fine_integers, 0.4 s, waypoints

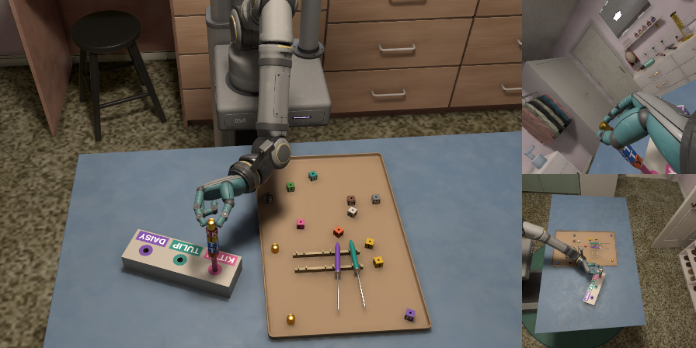R 652 -117 1020, 100 -9 -3, -9 -100 1, 7, tips 11 26 104, 13 53 105, 6 38 53. Base. Camera 1356 -87 1852, -70 6 -71, 8 100 0
65177,-11687,101972,21995,-890,21391,694,1138,2618,10390,1323,5320,10512,576,3824,5258,0,0,0

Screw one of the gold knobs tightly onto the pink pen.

64998,-11979,101464,25266,8856,24077,797,1188,2545,10377,1317,5386,10499,576,3724,5558,2,-2,-1
